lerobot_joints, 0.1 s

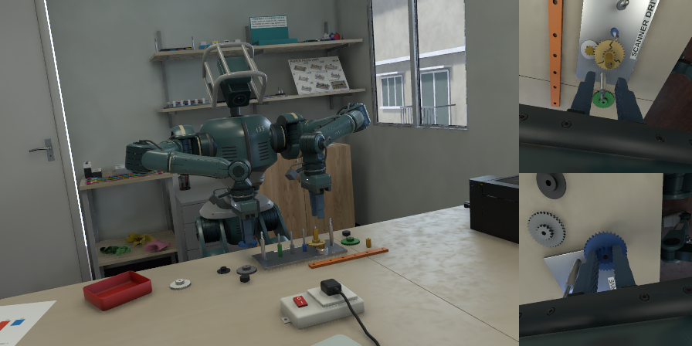R joints 96 33 -104 102 -87 79 -23, 447 -117 816, 0 0 -100, -100 -1 0, 20. L joints 103 23 -106 85 103 -81 -31, 507 91 869, 0 0 -100, -100 0 0, 28. Torso joints 285. Base. Camera 1726 -459 1233, -94 29 -17, 31 94 -10
{"right_j1.pos": 95.8, "right_j2.pos": 33.2, "right_j3.pos": -103.8, "right_j4.pos": 102.0, "right_j5.pos": -87.1, "right_j6.pos": 78.5, "right_j7.pos": -22.9, "right_grip.pos": 18, "left_j1.pos": 103.5, "left_j2.pos": 23.1, "left_j3.pos": -106.4, "left_j4.pos": 84.5, "left_j5.pos": 103.5, "left_j6.pos": -80.7, "left_j7.pos": -31.3, "left_grip.pos": 25, "t1.pos": 285.0, "forward.pos": 0.0, "left.pos": 0.0, "turn_left.pos": 0.0}

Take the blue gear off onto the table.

{"right_j1.pos": 93.8, "right_j2.pos": 38.7, "right_j3.pos": -105.7, "right_j4.pos": 105.9, "right_j5.pos": -90.4, "right_j6.pos": 76.5, "right_j7.pos": -24.0, "right_grip.pos": 13, "left_j1.pos": 101.6, "left_j2.pos": 21.8, "left_j3.pos": -107.2, "left_j4.pos": 85.0, "left_j5.pos": 102.1, "left_j6.pos": -78.6, "left_j7.pos": -29.6, "left_grip.pos": 25, "t1.pos": 287.1, "forward.pos": 0.0, "left.pos": -0.1, "turn_left.pos": 0.0}
